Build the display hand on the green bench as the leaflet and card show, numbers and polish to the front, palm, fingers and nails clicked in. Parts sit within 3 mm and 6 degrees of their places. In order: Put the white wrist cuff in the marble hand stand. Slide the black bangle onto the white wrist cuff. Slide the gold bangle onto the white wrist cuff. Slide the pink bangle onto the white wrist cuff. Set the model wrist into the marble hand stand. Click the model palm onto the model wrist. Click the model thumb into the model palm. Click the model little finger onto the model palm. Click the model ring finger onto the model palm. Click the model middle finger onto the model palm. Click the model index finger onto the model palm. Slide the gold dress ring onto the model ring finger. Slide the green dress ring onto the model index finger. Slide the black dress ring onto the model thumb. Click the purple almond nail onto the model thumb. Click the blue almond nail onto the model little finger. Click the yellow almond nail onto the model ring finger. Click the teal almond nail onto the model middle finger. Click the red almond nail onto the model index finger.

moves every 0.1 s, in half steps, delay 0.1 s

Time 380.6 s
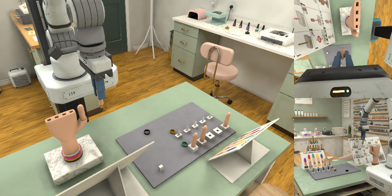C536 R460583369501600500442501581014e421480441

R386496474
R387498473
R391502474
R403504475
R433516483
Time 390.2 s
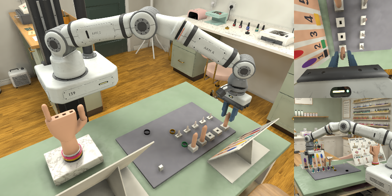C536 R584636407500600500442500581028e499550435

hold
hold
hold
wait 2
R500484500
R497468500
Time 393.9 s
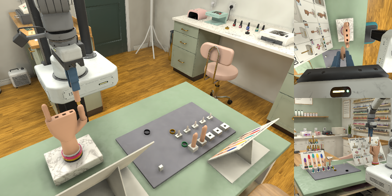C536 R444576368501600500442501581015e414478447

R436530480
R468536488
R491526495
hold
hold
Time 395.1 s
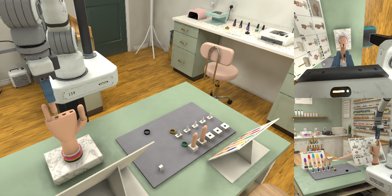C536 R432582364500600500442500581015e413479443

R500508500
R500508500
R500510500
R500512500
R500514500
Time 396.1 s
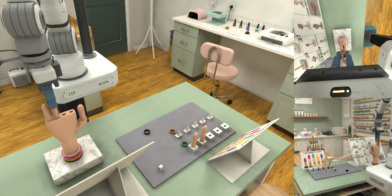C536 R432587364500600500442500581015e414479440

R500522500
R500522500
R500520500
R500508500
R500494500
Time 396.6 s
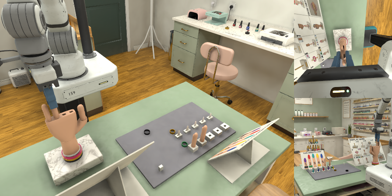C536 R433587364500600500442500581015e414479440

R499492502
hold
hold
R500492500500500500510
R500492500500500500509
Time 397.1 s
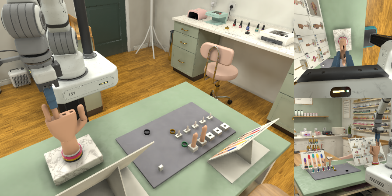C536 R433587364500600500442500581016e414479441

hold
hold
hold
hold
hold
hold
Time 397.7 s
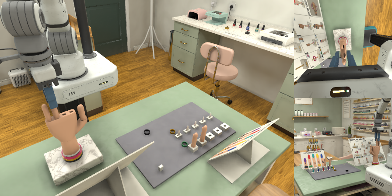C536 R433586364500600500442500581024e414479441

hold
R500478500
R500456500
R509442502
R522448505500500500505
R550474509
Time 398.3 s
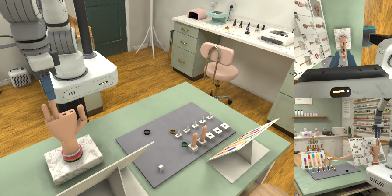C536 R434577365500600500442500581024e413478446

R576504512
R595528515
R601540517
R602544518
R602544518
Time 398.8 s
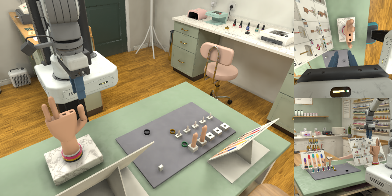C536 R457583369499600500442500581029e420480441

R602544518
R602546518
R602544518
R605544518
R604544517
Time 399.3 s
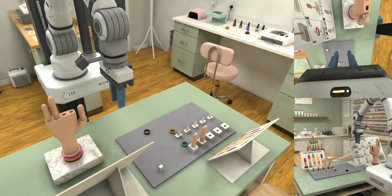C536 R484594373499600500442499581029e435485434

R602546518
R602546518
R602544518
R602544518
R602544518
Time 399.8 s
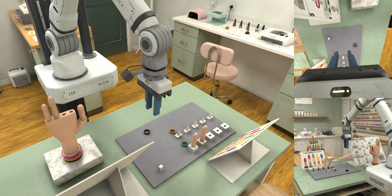C536 R510605378499600500442499581029e452495428

R602544518
R604544517
R604544517500500497500
R604544517
R601544517
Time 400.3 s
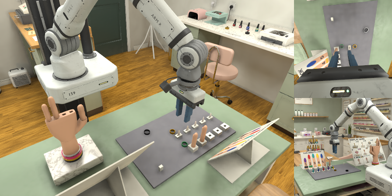C536 R537617383500600501442500581029e471509426

R595542518
R576534512
R553522508
R526510504
hold
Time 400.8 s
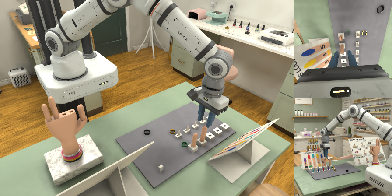C536 R554624386500600501442500581029e482522425

R502500501
hold
hold
R501516498
R501532498
R501544498
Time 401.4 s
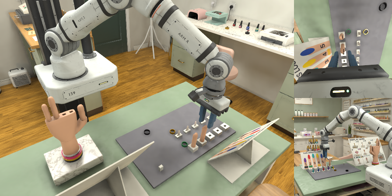C536 R555627386501600501442500581029e483524425

R500542500
R500530500
R498518499
hold
hold
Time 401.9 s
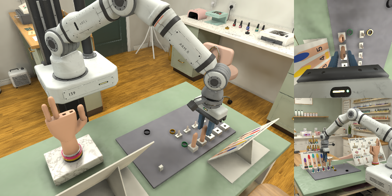C536 R555634386500600501442500581029e485528424

hold
R500498503500500500470
hold
R500500500
hold
hold
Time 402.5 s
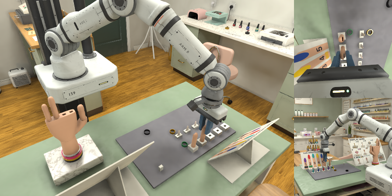C536 R555634386500600501442500581017e485528424

hold
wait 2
R500486500
R500468500
R500450500
R497438500
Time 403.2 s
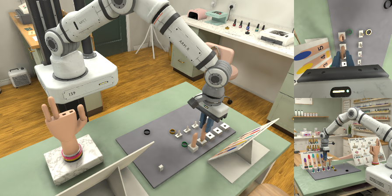C536 R555630386500600501442500581017e484526424

R486420498
R470406495
R451404493
R435412490
R421424488
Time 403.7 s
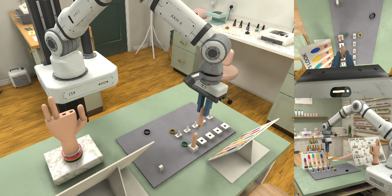C536 R548609385501600500442500581017e476513427

R412432486
R407440486
R402446485
R399452486
R398456484
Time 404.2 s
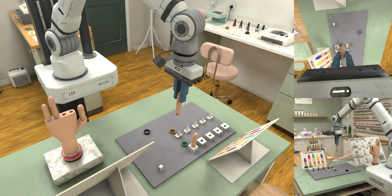C536 R522592381501600500442500581017e454494431

R396460483
R396462483
R395464485
R395462485
R396464483
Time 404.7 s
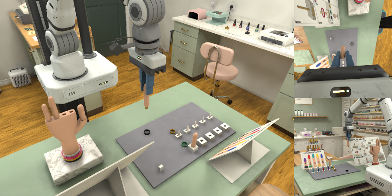C536 R495582377501600500442500581017e436484437

R396466483
R394472483
R392474485
R391480484
R392486482
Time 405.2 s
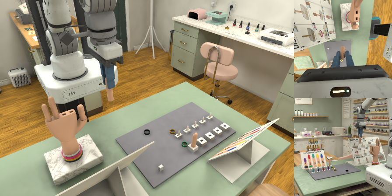C536 R467575372501600500442501581017e421479444

R391492481
R392498482
R396508483
R409518486
R440528491
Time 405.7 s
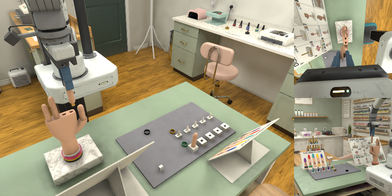C536 R441576368501600500442501581017e414478448

R470534495
R491524498
R498510499
hold
hold
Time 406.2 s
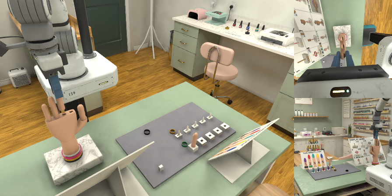C536 R437580367500600500442500581017e414478446

hold
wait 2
R502504501
R502508501
R502510501
R500508500
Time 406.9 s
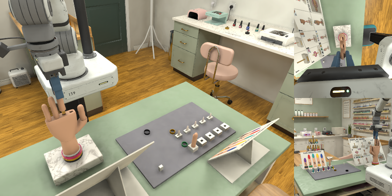C536 R437582368500600500442500581017e414478445

R500508500
R500508500
R500512500
R500514500
R500512500
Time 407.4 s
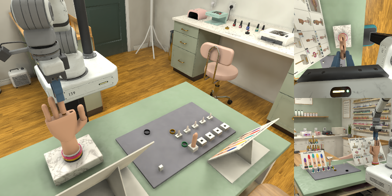C536 R437584368500600500442500581017e414478444

R500510500
R500512500
R500514500
R500520500
R500524500
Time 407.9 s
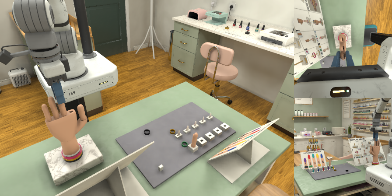C536 R437586368500600500442501581017e414479443

hold
R500520500
R500508500
R500496500
R500492500
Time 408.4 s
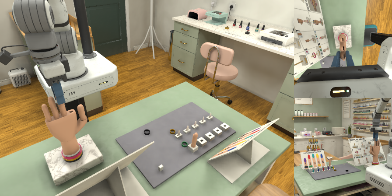C536 R437586367500600500442501581017e414479443

hold
hold
R500492500502500501510
R500492500502500501509
hold
hold
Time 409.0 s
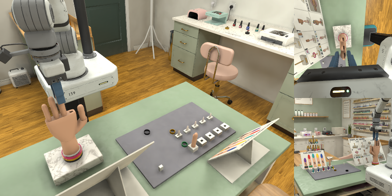C536 R437585367500600500442500581026e414479444

hold
hold
hold
R500480500
R502458501
R509444502
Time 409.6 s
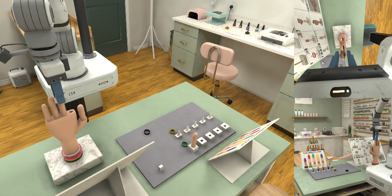C536 R437584367500600501442499581026e414479444

R521448502500500500503
R547478503
R574510505
R593536508
R599546510
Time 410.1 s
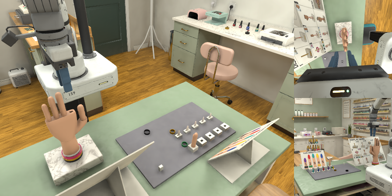C536 R449577369500600501442499581029e417479445

R600550512
R599552510
R599552510
R599552510
R600552512500500497500
